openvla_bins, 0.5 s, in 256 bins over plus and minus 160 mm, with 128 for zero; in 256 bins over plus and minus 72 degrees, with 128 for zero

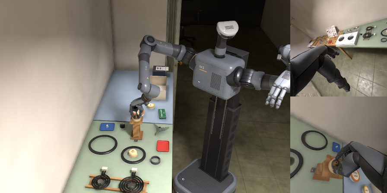R -56 118 1870, 0 85 52, -92 -20 33, 12, tips 17 27 123, 25 66 125, 6 44 75, -13 41 67. L 599 10 1332, 0 85 52, 73 -36 58, 96, tips 17 13 122, 29 -106 123, 6 -107 125, -18 -107 121. Camera 1250, 0 -85 -52

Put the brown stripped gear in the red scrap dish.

127 129 127 128 128 128 33 128 128 128 128 128 128 128 128 128 128 128 128 128 128 128 128 128 128 255 128 128 128 128 128 128 128 128 128 128 128 128
